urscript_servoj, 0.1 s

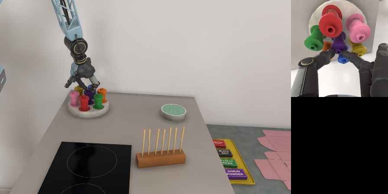R joints 2 30 29 133 1 2 -122, 539 272 122, 20 33 -92, -79 62 6, 18, tips 0 -25 176, 30 111 168, 0 17 177, -30 108 169. Torso joints 662. Camera 452 -1009 687, 27 86 -43, 96 -27 7
servoj([0.0394, 0.5275, 0.5017, 2.3260, 0.0201, 0.0272, -2.1214])
rq_move(224)
set_thumb([0.000, -0.025, 0.176])
set_index([0.030, 0.111, 0.168])
set_middle([0.000, 0.017, 0.177])
set_ring([-0.030, 0.108, 0.169])
set_torso([0.662])

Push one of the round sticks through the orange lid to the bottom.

servoj([0.0454, 0.5173, 0.5089, 2.3259, 0.0205, 0.0375, -2.1189])
rq_move(207)
set_thumb([0.000, -0.028, 0.176])
set_index([0.030, 0.120, 0.161])
set_middle([0.000, 0.024, 0.177])
set_ring([-0.030, 0.117, 0.163])
